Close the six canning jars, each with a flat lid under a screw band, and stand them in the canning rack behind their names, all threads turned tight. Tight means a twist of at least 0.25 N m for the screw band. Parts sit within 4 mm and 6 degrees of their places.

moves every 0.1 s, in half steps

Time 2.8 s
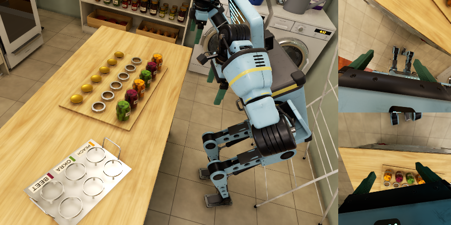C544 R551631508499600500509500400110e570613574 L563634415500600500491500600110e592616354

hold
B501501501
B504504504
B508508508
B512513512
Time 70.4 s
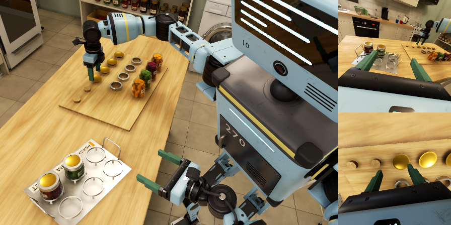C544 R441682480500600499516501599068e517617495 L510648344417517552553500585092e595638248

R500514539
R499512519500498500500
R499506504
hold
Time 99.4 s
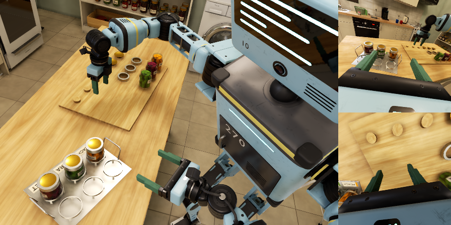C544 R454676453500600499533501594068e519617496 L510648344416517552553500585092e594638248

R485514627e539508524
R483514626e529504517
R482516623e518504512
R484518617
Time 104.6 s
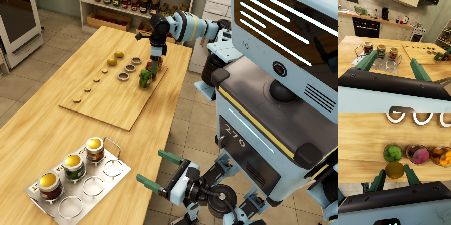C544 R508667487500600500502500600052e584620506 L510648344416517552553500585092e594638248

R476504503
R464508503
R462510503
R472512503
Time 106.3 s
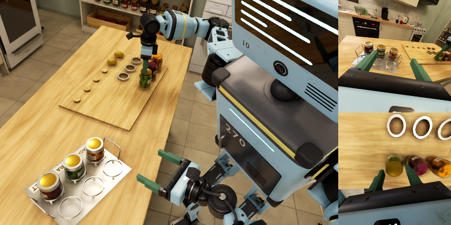C544 R497668488500600500503500600056e572619508 L510648344416517552553500585092e595638248

R413504526500506500500e418500503
R406528529500506500500e412504499
R417550524502508501500e421504495
R434562519502508501500e441504494
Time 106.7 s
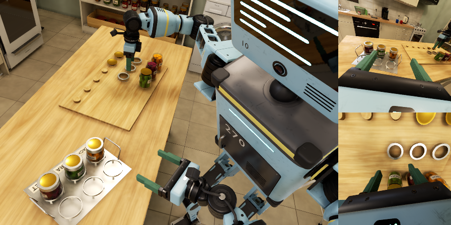C544 R478673494500600499508501600073e555619509 L510648344416518552553500585092e594638248

R461564512502506501500e465506495
R480558508502506501500
R493542503
R497526501500504500500
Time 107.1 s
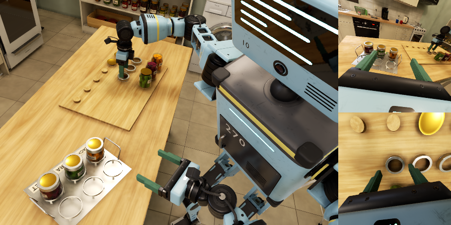C544 R472685495500600500512500599073e549620508 L510648344416517552553500585092e595638248

R500512500
hold
hold
hold
hold
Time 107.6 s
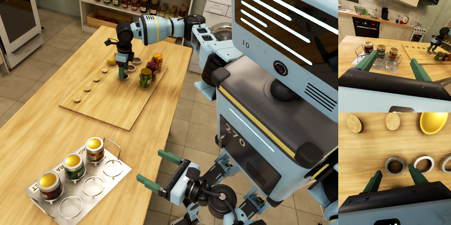C544 R472686495501600500513500599073e548620508 L510648344416517552553500585092e595638248

R499510502
R501522503
R501528503
R501526503
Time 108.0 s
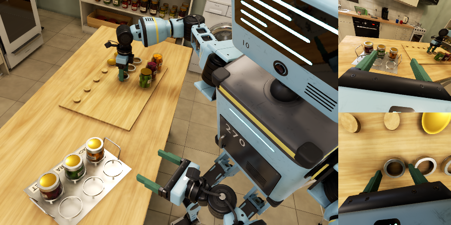C544 R472689496501600500513500599073e548620507 L510648344416517552553500585092e595638248

R500518500
R500510500
R500504500
hold
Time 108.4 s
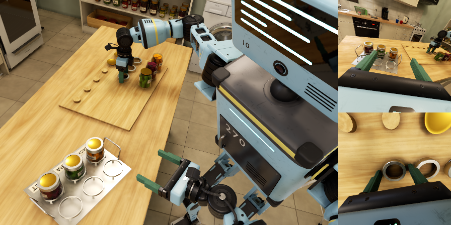C544 R472693496501600500513500599073e547620507 L510648344416517552553500585092e595638248

hold
R500500500499500502476
hold
R500500500500500500500
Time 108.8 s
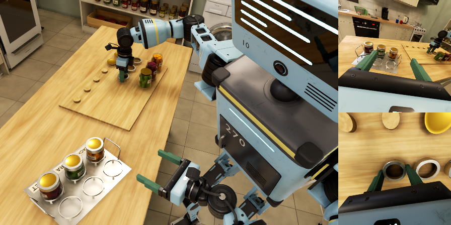C544 R472693496500600499513501599058e548620507 L510648344416517552553500585092e595638248

hold
R500498500
R500488500
R500474500500498500500e509506501
R504448498500496500500
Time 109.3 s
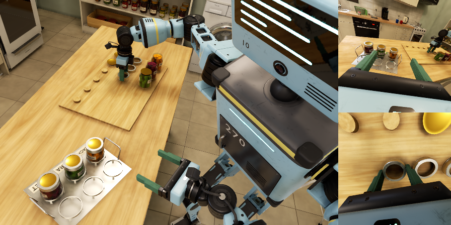C544 R472690496500600500513500599058e548620508 L510648344416517552553500585092e595638248

R509426497500494500500
R523414494500494500500
R539416488500494500500e535494505
R563432482501496498500e554500505
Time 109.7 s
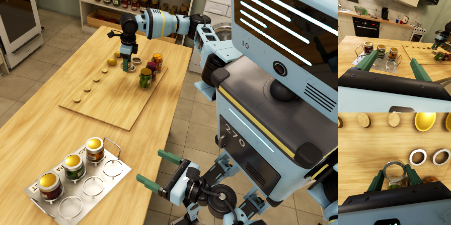C544 R477673494499600500508500600058e555619509 L510648344416517552553500585092e594638248

R579452479501496498500e565500503
R583476476498494499500e577502501
R579494476498494499500e572504497
R567504480498494499500e561504495
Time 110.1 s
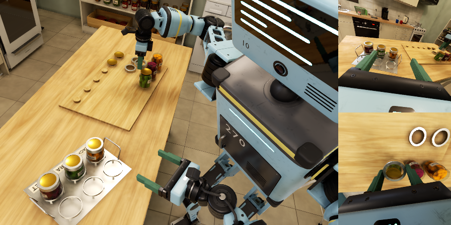C544 R494666490499600500505500600058e570619509 L510648344416517552553500585092e595638248

R552506484e549504495
R533504491498496499500
R518502495
R507500497
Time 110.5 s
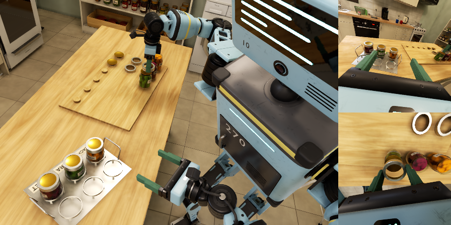C544 R502667488500600500502500600058e577620508 L510648344416517552553500585092e595638248

R503500499
hold
hold
R501500498
hold
R500500500
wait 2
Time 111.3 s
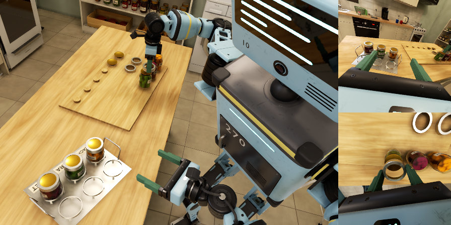C544 R503667488500600500502500600058e578620508 L510648344416517552553500585092e595638248

R493502500
R486506500
R484510502
R490512501
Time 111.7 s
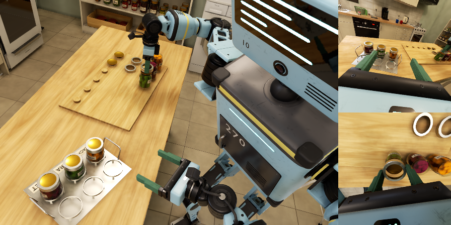C544 R501668488500600500502500600058e576619508 L510648344416517552553500585092e595638248

R496514499
R498514499
R500514500
R500514500
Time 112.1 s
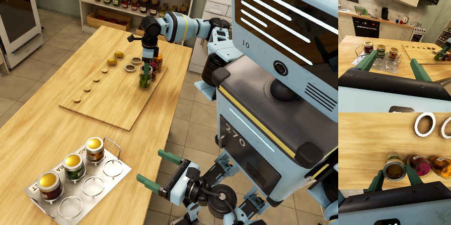C544 R500672488500600500502500600058e575620508 L510648344416517552553500585092e595638248

R500510500
hold
hold
hold
R500504500
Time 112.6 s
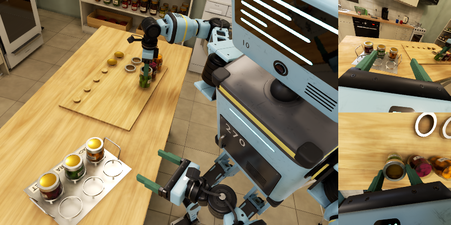C544 R500673488500600500502500600058e575620508 L510648344416517552553500585092e595638248

R500510500500504500500e498510499
R500510500500530500500e503510499
R500506500500562500500e498504499
R500506500501588498500e500504500
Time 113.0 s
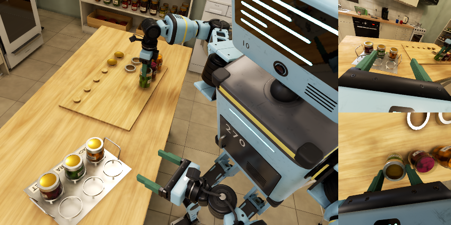C544 R500674487500600500532500595058e575621508 L510648343416517552553500585092e595638248

R500506500501602498500
R500506500501608498500e500506500
R500508500501610498500
R499508502501610498500e496506499
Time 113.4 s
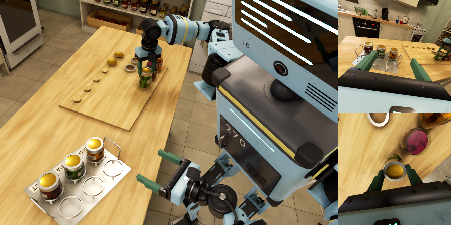C544 R500674487499600500590501544058e575622508 L510648343416517552553500585092e595638248

R499508502502610497500e497510501
R499508502502610497500e493506500
R499508502499610497500e497500501
R501508503499610497500e500504500
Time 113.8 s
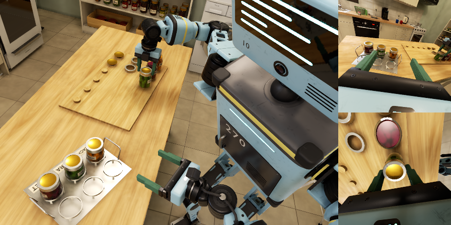C544 R499674487499600500594501466058e575623508 L510647343416517552553500585092e595638248

R501508503499610497500e498508499
R500508500501610496500e497508501
R500508500501610496500e494504501
R502508501499610497500e500506500
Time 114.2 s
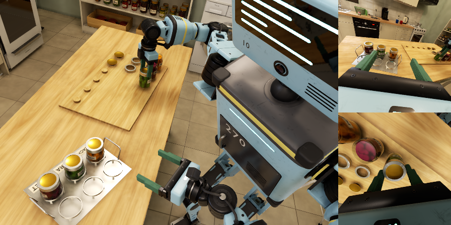C544 R499674488499600501540501408058e575624508 L510647344416517552553500585092e595638248

R502508501499610497500e498510499
R502508501499610497500e498510499
R501508503499610497500e500506500
R502508501498610499500e498504499
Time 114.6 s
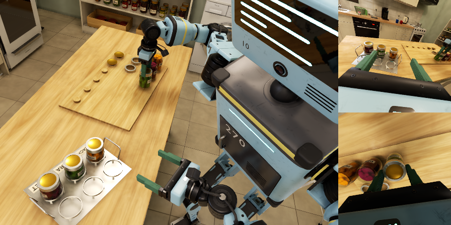C544 R499674488499600501462500408058e575626508 L510648343416517552553500585092e594638248

R502508501498610499500e501510498
R502508501498610499500e501510498
R502508501498610499500e501508498
R502508501498610499500e501508498
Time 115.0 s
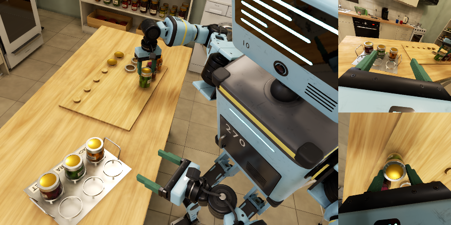C544 R500674488500600501407500464058e575627508 L510648343416517552553500585092e595638248

R502508501498608499500e503496499
R502508501500596500500e502478501
R502508501500580500500e500486500
R502508501500548500500e498498499
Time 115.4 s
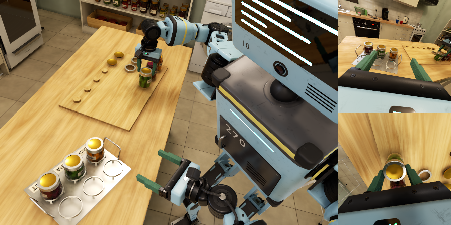C544 R500674488499600500404499527058e575625508 L510648343416517552553500585092e594638248

hold
hold
hold
R501498503500478500500
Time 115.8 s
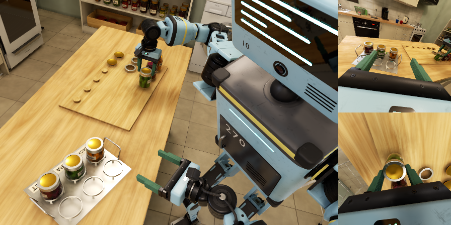C544 R500674488499600500404499528058e575625508 L510648343416517552553500585092e594638248

R500490500500452500500
R497480486500422500500e493490503
R495476468500402500500e483496503
R491476446500392500500e471498504
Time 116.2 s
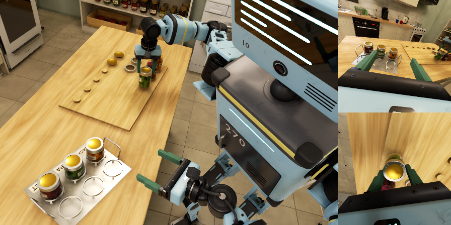C544 R499671483500600501405500467058e574623508 L510648344416517552553500585092e594638248

R487476429498390499500e458494505
R485474415498390499500e443492505
R488476407500390500500e431492502
R485476403499390502500e422494498
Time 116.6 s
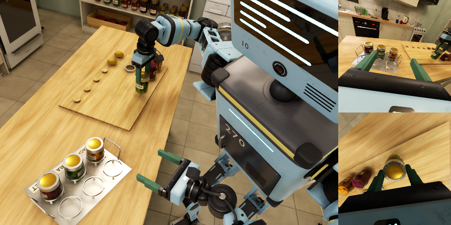C544 R497666467500600501451500413058e562622509 L510648344416517552553500585092e594638248

R485478403497390501500e413492493
R485478403498390499500e405492487 L500502500
R485478403500390500500e400490481
R484480405500392500500e396490471
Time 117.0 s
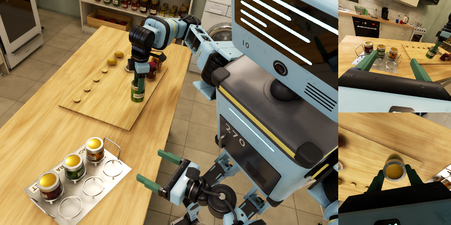C544 R494662446500600500531500405058e541620506 L510648344416518552553500585092e595638248

R483478404498392499500e395484463
R485480403498390499500e396484454
R484478402497390501500e400482445
R484480405499390502500
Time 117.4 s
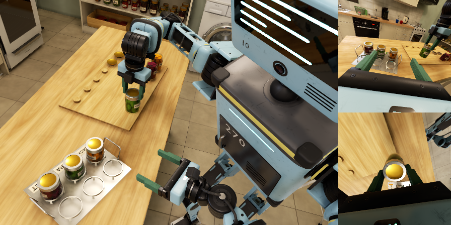C544 R490657422500600500594500467058e519617496 L510648344416517552553500585092e594638248

R484480405500390500500
R484480402498392499500
R484482402498392499500
R485482403497390501500e431476415
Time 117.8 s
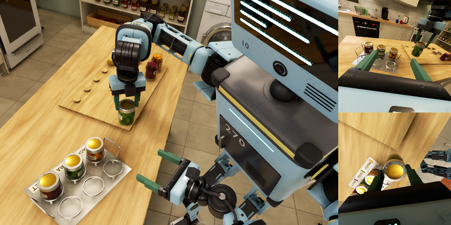C544 R487654401501600500588499547058e500613479 L510648344416517552553500585092e594638248

R485482403497390501500 L499500502
R483480404497390501500 L490504508
R483484404500390500500 L474512517
R483482404499390502500e459490407 L449518533
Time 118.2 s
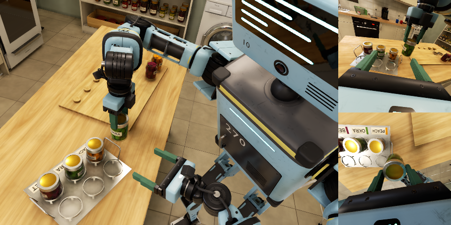C544 R484650380500600501526499597058e487610459 L506649346416517552553500585092e592639250

R485484408497390501500e469484409 L427524547
R487488422498390499500 L414526556
R489488437497394501500 L409526560e429516570
R493498457497414501500 L413532557e433518571
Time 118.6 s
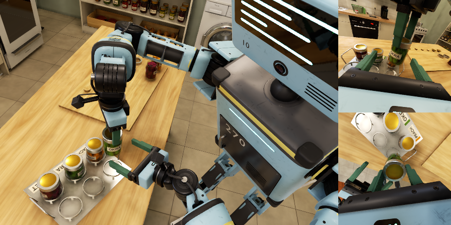C544 R481648364500600500450500586058e482608442 L487655358417517552553500585092e577643263

R495498475499438502500 L421526553e443514567
R498498489500466500500 L442520540e460510555
L463512526e475506537
L483506510
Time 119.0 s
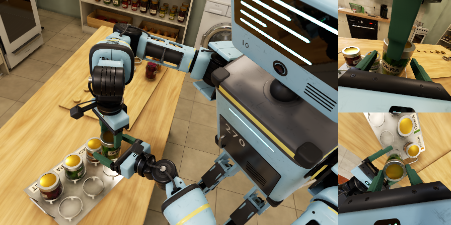C544 R481648362500600500432500574058e481608438 L476658365417517552553500585092e568646274

hold
L498498499
hold
L500500500500500500479
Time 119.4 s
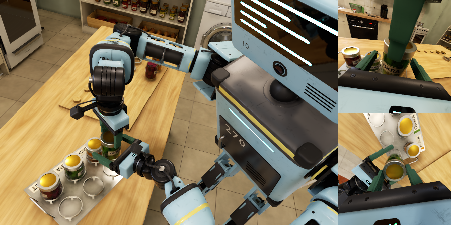C544 R481648362500600500432500574058e481609438 L476659366416517552553500585092e567646275

L501498498
L499498497500500500467
L499498497
hold
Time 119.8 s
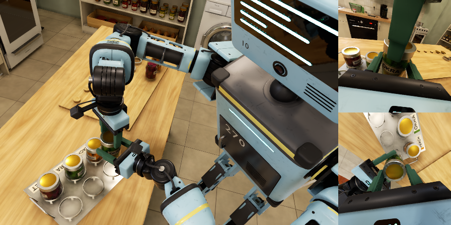C544 R481648362500600500433500574058e481609438 L476659365417517552553500585059e568646275

hold
R502500501500504500500
R502500501500532500500
R502500501503564499500e501490498
R500500500503590499500
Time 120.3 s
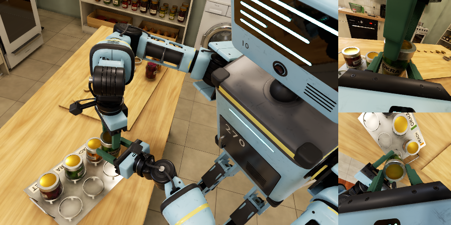C544 R481648362500600500451500587058e481608438 L476659365417517552553500585059e568645275

R500500500502606501500
R500500500502612501500
R500500500501614498500e501490498
R501498498501614498500
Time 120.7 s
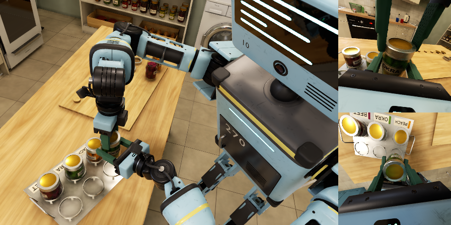C544 R481648361500600500530500595058e482607438 L476659365417518552553500585059e568645275

R501498498502612501500
R500500500502612501500e501490498
R500500500500612500500
R499498502500614500500
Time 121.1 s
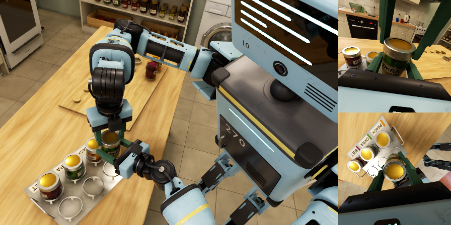C544 R481648361500600500591500542058e482605438 L476659365417518552553500585059e568646275

R500498500500614500500e502490501
R498500499500614500500
R498500499500612500500
R499498502500612500500e502490504
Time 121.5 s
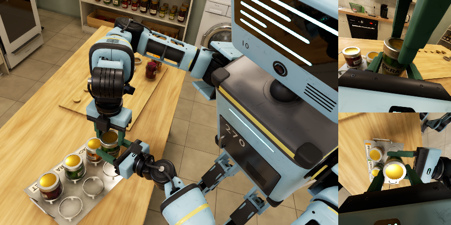C544 R480648361500600500592500460058e482604438 L476659365416518552553500585059e567645275

R499498502500610500500
R499500502500600500500
R498500499500586500500e502492501
R497500501500554500500 L498498499500494500504
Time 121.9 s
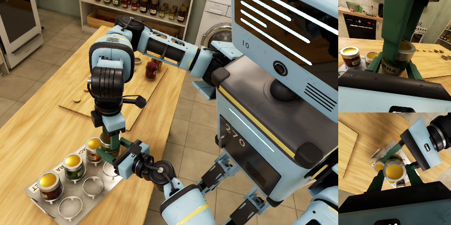C544 R480648361500600500545500411059e482602439 L476659365418518554555500583060e568645274

R499498502 L500498500
hold
hold
hold
hold
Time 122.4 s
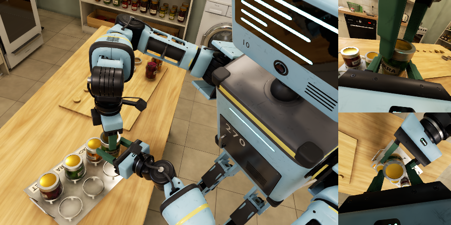C544 R480648361500600500538500407059e482601439 L476659366418518554555500584060e568645274

L498500499500496500515
hold
L500500500500496500500
hold
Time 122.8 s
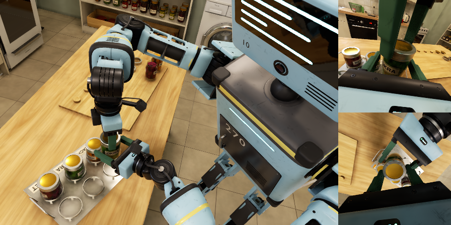C544 R480648362500600500536500407059e482601439 L476658365417518552553500585075e568645275

R500498500500488500500 L508498496500498500517
R500498500500466500500 L519494489
R500498500500440500500 L539488473
R501498498500414500500e498506499 L563480460
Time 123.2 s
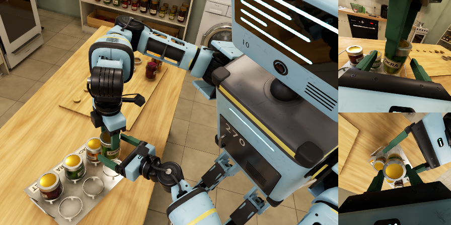C544 R480649362500600500564500423059e482602439 L482657361416518552553500585092e570645271

R499500494500412500500 L581474448
R493500486500432500500 L589470442e563480427
R483510472500440500500 L589470442e570474429
R472530455500426500500e494512455 L584474446e574476436
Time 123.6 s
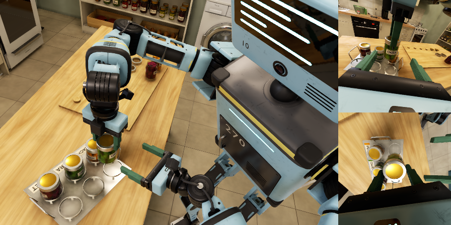C544 R478650358500600500592500461059e481604436 L498651351416518552552500585092e584641256

R465546445500414500500e494518445 L571478456e565480450
R464550442498410499500e495524443 L550484469e547486466
R469550453498410499500e496526452 L528492483e528492480
R477542466500410500500e498522463 Le512496493
